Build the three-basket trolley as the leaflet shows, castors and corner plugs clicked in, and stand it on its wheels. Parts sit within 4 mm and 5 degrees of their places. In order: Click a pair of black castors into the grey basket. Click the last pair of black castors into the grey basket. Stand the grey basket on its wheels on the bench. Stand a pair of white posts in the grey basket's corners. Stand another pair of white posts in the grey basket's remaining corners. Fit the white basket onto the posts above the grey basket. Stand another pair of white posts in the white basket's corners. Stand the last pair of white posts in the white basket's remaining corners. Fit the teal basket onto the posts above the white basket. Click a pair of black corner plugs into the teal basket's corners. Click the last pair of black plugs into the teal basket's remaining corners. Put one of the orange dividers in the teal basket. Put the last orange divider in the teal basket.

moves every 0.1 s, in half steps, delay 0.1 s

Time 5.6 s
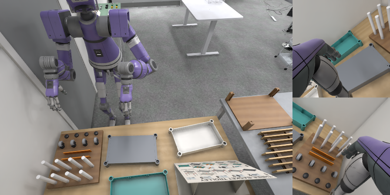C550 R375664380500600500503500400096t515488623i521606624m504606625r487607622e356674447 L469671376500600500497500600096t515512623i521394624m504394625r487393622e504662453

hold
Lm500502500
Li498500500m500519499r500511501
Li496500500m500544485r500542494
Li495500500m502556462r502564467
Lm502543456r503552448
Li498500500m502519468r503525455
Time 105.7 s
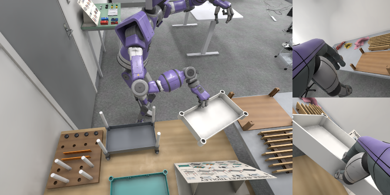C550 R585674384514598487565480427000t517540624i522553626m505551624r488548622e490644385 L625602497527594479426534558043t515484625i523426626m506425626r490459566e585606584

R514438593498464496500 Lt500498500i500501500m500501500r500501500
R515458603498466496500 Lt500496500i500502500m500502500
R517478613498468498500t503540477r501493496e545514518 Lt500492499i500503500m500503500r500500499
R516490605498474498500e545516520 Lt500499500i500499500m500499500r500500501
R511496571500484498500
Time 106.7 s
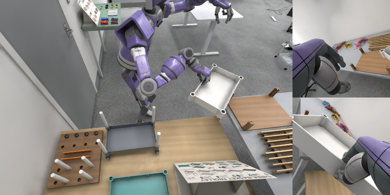C550 R590660416520598492587478456000t517540624i522553626m505551624r489548622e502645388 L625602497527594479426534558035t515478624i523428625m506428625r490460566e585606584

B501501491
B502501483
R500496500498500498500 B504502475
R500498500 B505502469
B506502462
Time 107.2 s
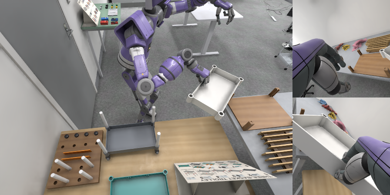C550 R587660412521597491585477452000t517540624i522553626m505551624r489548622e498645388 L625602492526594478428534561035t515478624i523428625m506428625r490460566e589606581

B506502456
B507503449
B507504444
B509504437
B509504433
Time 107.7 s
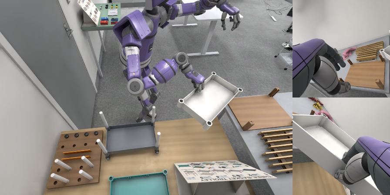C550 R576660398519597488576477439000t517540624i522553626m505551624r489548622e483645388 L626602470522594474439534572035t515478624i523428625m506428625r490460566e605606564

B510504428
R499498498t502539477i496471484m500491494 B511504425
B511504421
B512504416
B512505415
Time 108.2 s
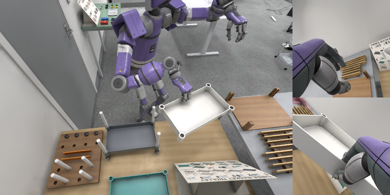C550 R553660380516597483558477422000t516540624i522553626m505551623r489548622e461645394 L620602437514594469460534585035t515478624i523428625m506428625r490460566e624605533

B512505414
B512505412
B513505409
B513505411
B513505411
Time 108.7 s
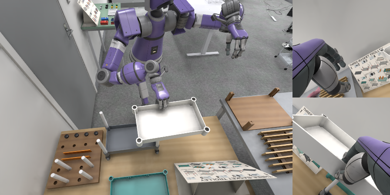C550 R520660367510597479531477408000t516540624i522553626m505551623r489548622e437645409 L602602400504594466488534593035t515478624i523428625m506428625r490460566e635605490

B513505411
B512504414
B512504414
B511504419
B511505419
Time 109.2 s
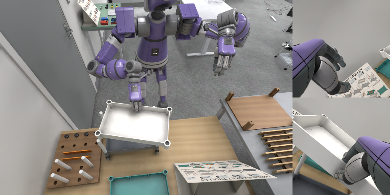C550 R485660364503597477501477403000t516540624i522553626m505551623r489548622e419645430 L573602371494594467517534593035t515478624i523428625m506428625r490460566e632605447

B510505426
B510504430
B510504433
B509503438
B508503443
